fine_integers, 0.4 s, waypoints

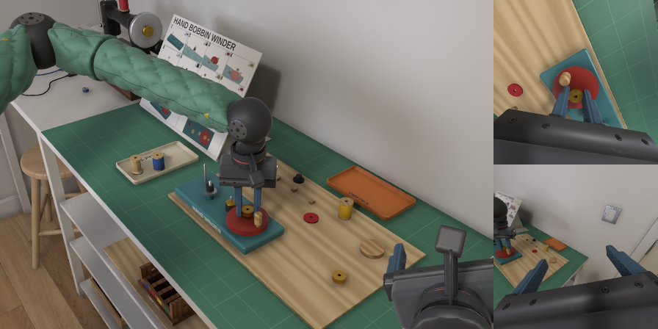R 626 -396 300, 89 42 -17, 45 -79 43, 110. L 712 39 67, 0 0 -100, -67 74 0, 24. Camera 129 -547 716, 59 60 -54, 71 -70 1
62628,-39626,30005,21625,10271,20220,11000,71241,3899,6664,11235,-29289,-19,2434

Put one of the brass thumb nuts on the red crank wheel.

62735,-39601,29959,21611,10281,20214,11000,71389,3934,6529,15802,-27090,-11,3936
